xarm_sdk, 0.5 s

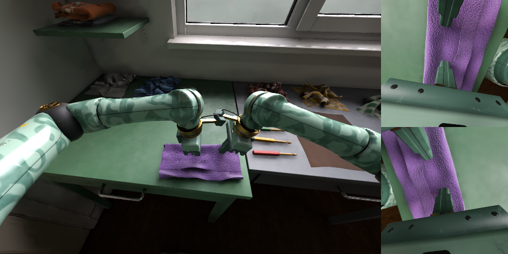R 493 -84 791, 1 32 -95, 100 -1 1, 0. L 476 5 791, 0 -18 -98, -100 0 0, 0. Base. Head 5 48. Camera 226 7 1199, 67 6 -74, 9 -100 0
right.set_servo_cartesian([492.5, -84.3, 790.5, 179.6, -18.6, 89.8])
right.set_gripper_position(0)
left.set_servo_cartesian([475.9, 4.5, 790.9, -179.8, -10.5, -90.0])
left.set_gripper_position(0)
base.move(0.0, 0.0, 0.0)
head.move(4.9, 47.9)

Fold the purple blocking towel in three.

right.set_servo_cartesian([492.5, -83.8, 780.5, 179.5, -18.6, 89.9])
left.set_servo_cartesian([474.9, 0.1, 782.6, -179.7, -10.6, -90.1])
base.move(0.2, -0.1, 0.0)
